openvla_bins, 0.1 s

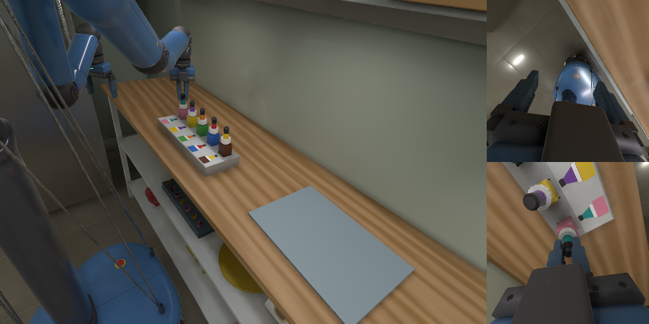R -249 -270 1071, -10 81 58, -95 9 -29, 17. L -580 -287 1073, -10 79 61, 98 19 -9, 94. Base. Camera 555, 10 -81 -57

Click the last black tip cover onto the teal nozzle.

128 128 128 127 128 128 153 128 128 128 128 128 128 255 128 128 128
